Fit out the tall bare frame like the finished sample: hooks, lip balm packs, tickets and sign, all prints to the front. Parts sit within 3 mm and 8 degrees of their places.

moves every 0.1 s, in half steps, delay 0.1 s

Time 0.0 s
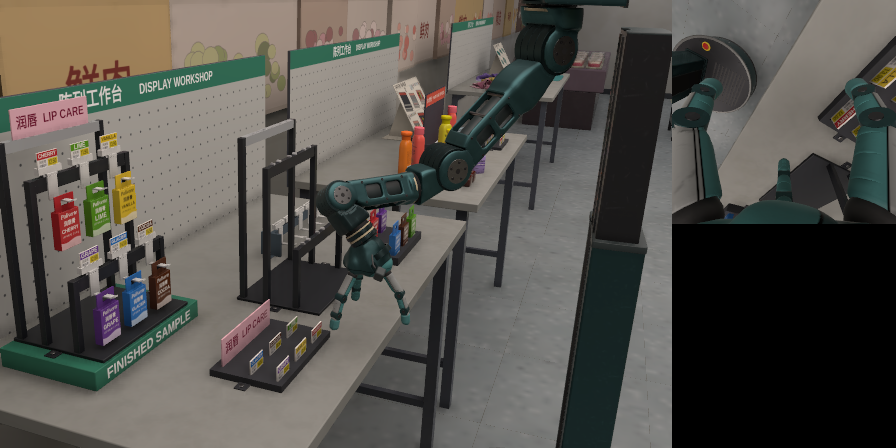C518 R524657582500600500405500530148t500416653i573542653m427542653e565589617

hold
R498502498502492502500t500506500i495497500m505497500
R494506495505480507500t500512500i490494500m510494500
R493508491507464513500i490494500m510494500
R489510487508452517500t500509500i491495500m509495500
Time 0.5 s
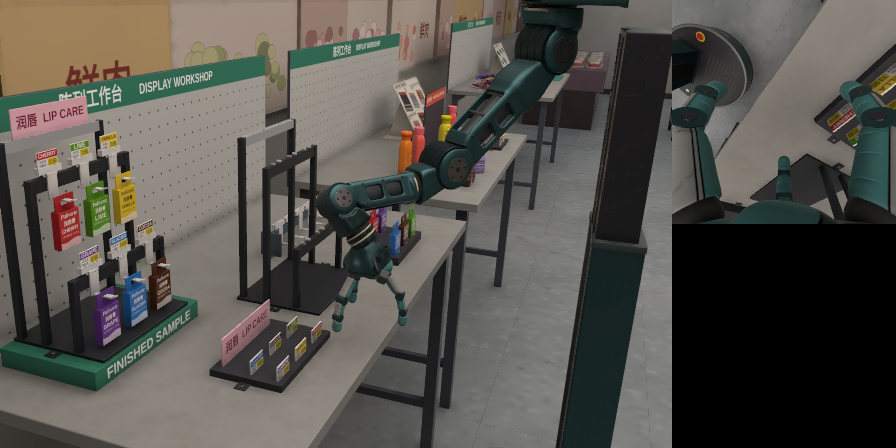C518 R523658581496600502402496520134t500424653i566538653m434538653e564587616

R489512487510444519500t500506500i491495500m509495500
R489512489508440519500t500505500i491495500m509495500
R489510491506440519500t500505500i491495500m509495500
R489506491504440517500t500507500i491495500m509495500
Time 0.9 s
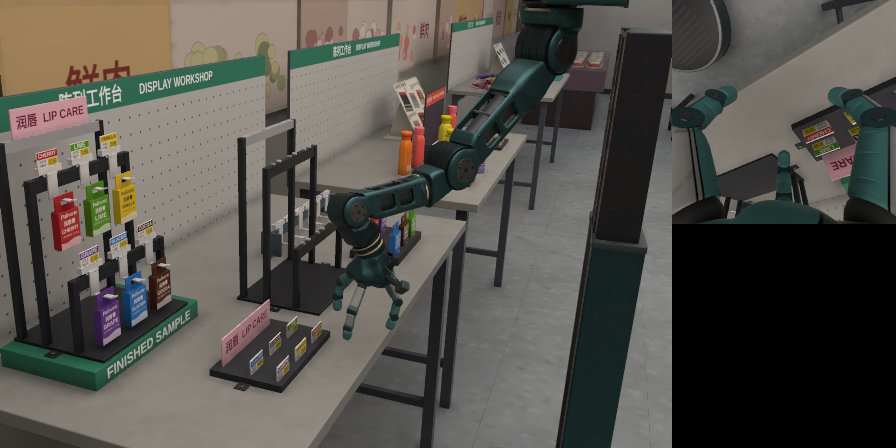C518 R520661579481598503404482477113t500433653i555532653m445532653e566586610

R493504493504438515500t500508500i490495500m510495500
R495500493504438515500t500508500i490494500m510494500
R498496496505440513500t500508500i490494500m510494500
R500492498505438513500t500508500i490494500m510494500
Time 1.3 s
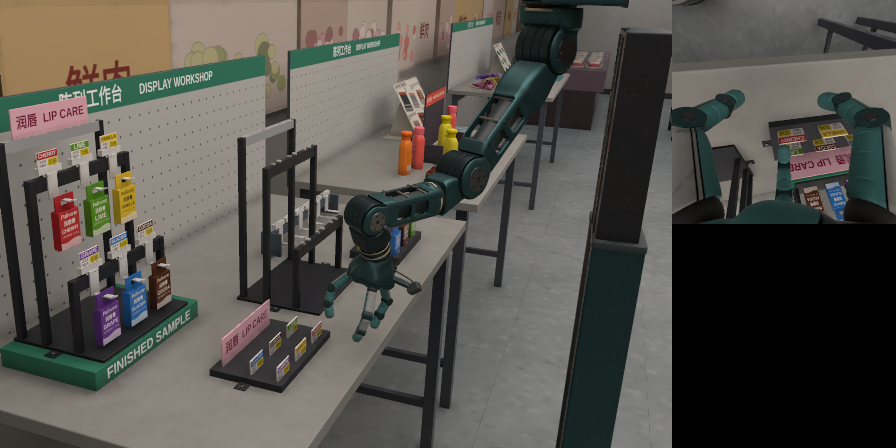C518 R518661577471595494428474436090t500442653i544525653m456525653e572591609

R504488500505438513500t500508500i490494500m510494500
R510480503505438511500t500508500i489494500m511494500
R515472506507438509500t500511500i489494500m511494500
R521466508507438509500t500512500i495497500m505497500
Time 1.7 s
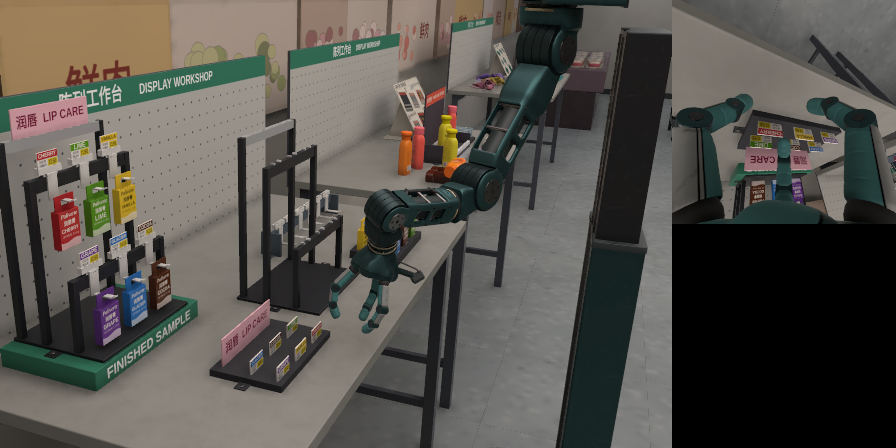C518 R519657577468593483467472410065t500452653i532519653m468519653e581598613

R527458511507438511500t500512500i496497500m504497500
R532448516509438511500t500512500
R538442518509438511500t500508498i488493496m512493496
R540440519507440511500t500502500i499499500m501499500
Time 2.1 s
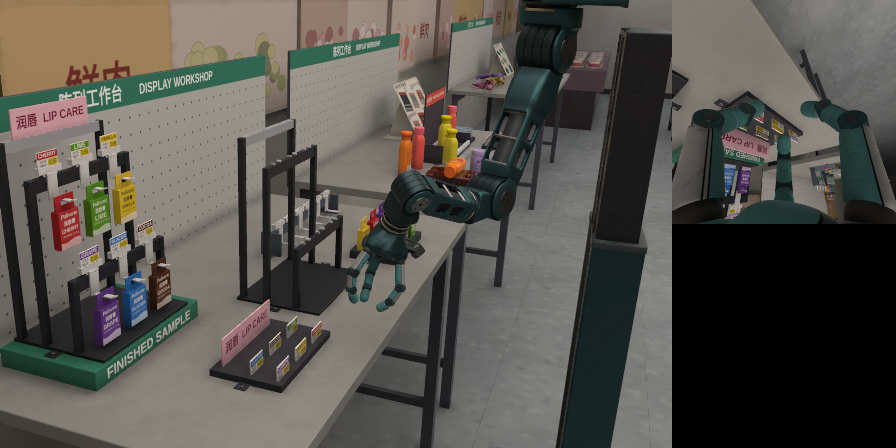C518 R526647580471592474514477404047t500466653i527516653m473516653e591605620

R533448514505450509500t500505498i496497498m504497498
R523462509503464506500t500501500i505503501m495503501
R513480506502478504500
R506494503t500499501
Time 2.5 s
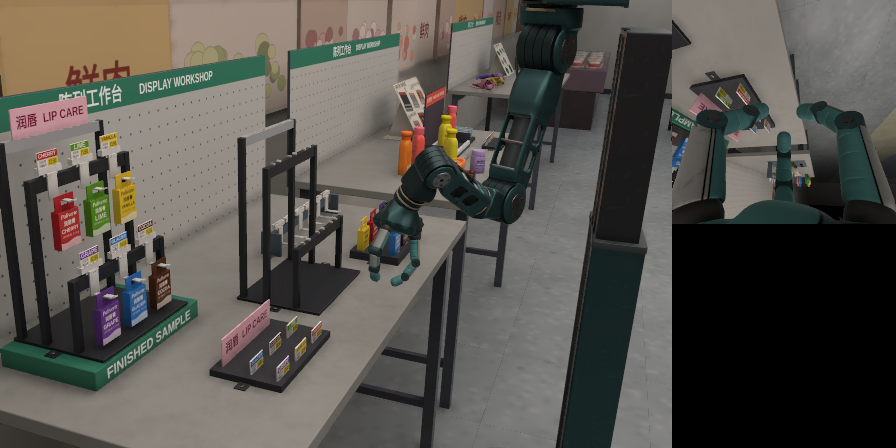C518 R532637582475591468547482413039t500470652i524514651m476514651e598609626

hold
hold
B500500499
B500500494
B500500484
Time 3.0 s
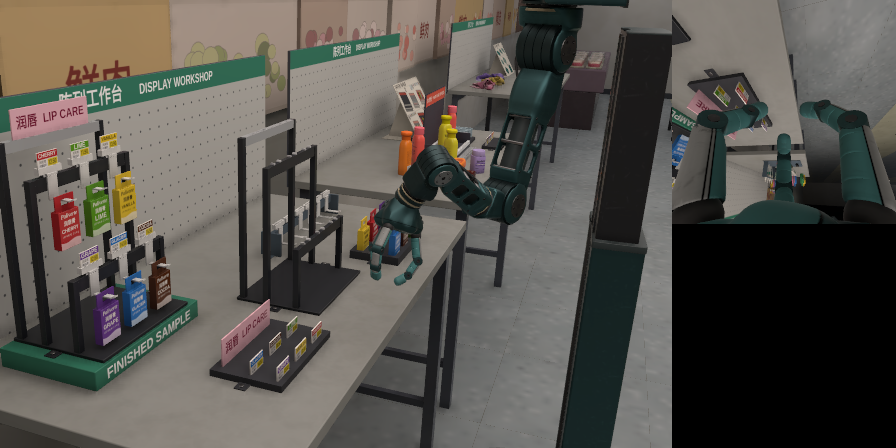C518 R533637583476591468548483414044t500469652i526515652m474515652e599610627

B500500472
B500500462
R498498502 B500500453
B500500445
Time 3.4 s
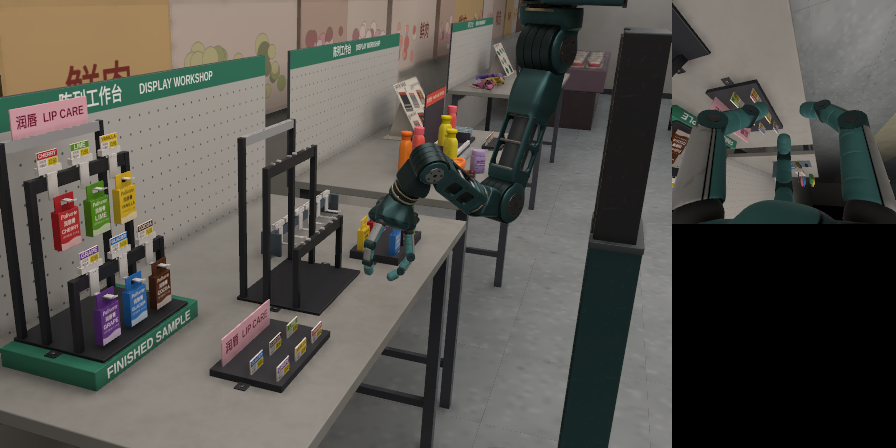C518 R529637591473591470542483411044t500469652i526515652m474515652e598610630

R500500502 B500500438
B500500432
B500500427
B500500423
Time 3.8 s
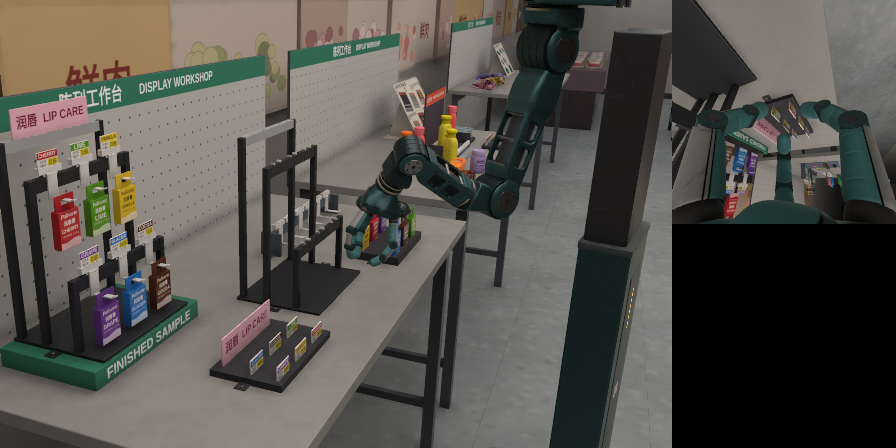C518 R521637612468591475524483405044t500469652i526515652m474515652e597610637

B500500422
B500500422
B500500423
B500500425
